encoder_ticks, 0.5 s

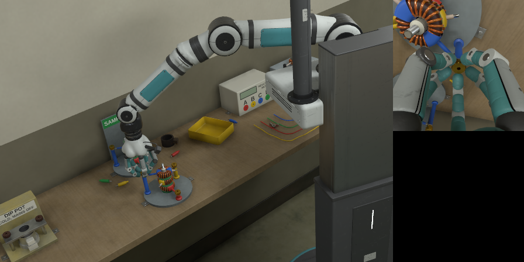R joints -75 75 51 0 53 -2, 242 679 110, 0 0 -100, 23 97 0, 22, tips 0 -19 146, 18 -6 146, 11 16 146, -11 14 145, -18 -6 146. Torso joints 877. Base. Camera -1180 730 1078, 84 -16 -51, -27 -95 -14
1195,2906,2633,2047,2650,2026,22,0,-19,146,18,-6,146,11,16,146,-11,14,145,-18,-6,146,877,0,0,2048

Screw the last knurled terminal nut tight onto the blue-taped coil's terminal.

1195,2909,2626,2049,2655,1335,22,0,-19,146,17,-5,146,11,15,145,-11,14,145,-18,-6,146,877,0,0,2048
